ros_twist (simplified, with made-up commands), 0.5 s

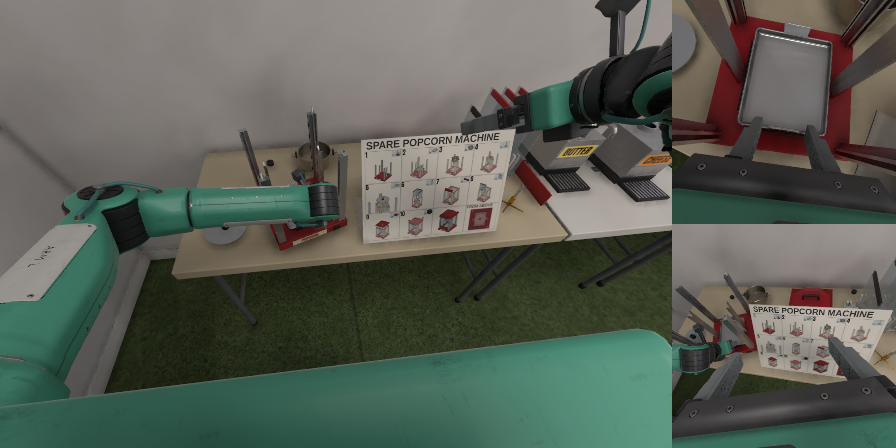R 493 -316 439, 72 21 -66, 28 -96 0, 110. L 617 13 79, 52 17 -84, 32 -95 0, 54. Base. Head -6 53. Camera 129 -10 680, 60 -7 -80, -11 -99 0

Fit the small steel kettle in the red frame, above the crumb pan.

right_twist: {linear: {x: 0.000, y: 0.000, z: 0.000}, angular: {x: 0.00, y: 0.00, z: 0.00}}
right_gripper: {position: 0.110}
left_twist: {linear: {x: -0.028, y: -0.008, z: 0.181}, angular: {x: -0.02, y: 0.00, z: 0.01}}
left_gripper: {position: 0.054}
cmd_vel: {linear: {x: 0.000, y: 0.000}, angular: {z: 0.000}}
head: {pan: 0.00, tilt: 0.00}
